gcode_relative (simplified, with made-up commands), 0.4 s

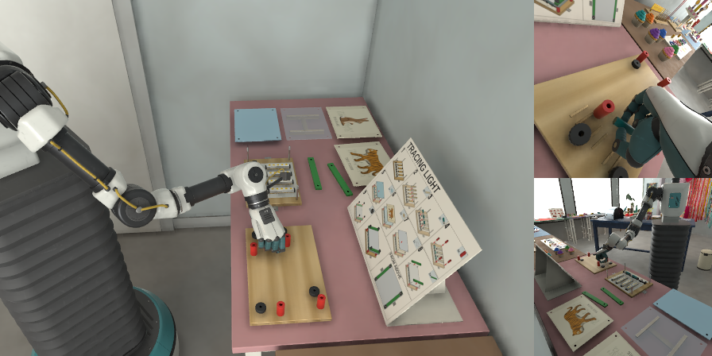R 411 -542 19, 0 0 -100, -26 -96 0, 2, tips 18 33 107, 18 57 109, 7 44 66, -10 41 58, -21 40 53. Base. Camera -157 -1098 906, 55 56 -62, 72 -69 1

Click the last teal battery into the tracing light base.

G91 G1 X15.5 Y22.5 Z58.8 A0.0 B-0.1 C4.7 S0.0
M100 (middle) 0.0 1.0 -3.1
M100 (ring) -1.0 0.8 -0.6
M100 (little) -0.3 1.0 -2.2
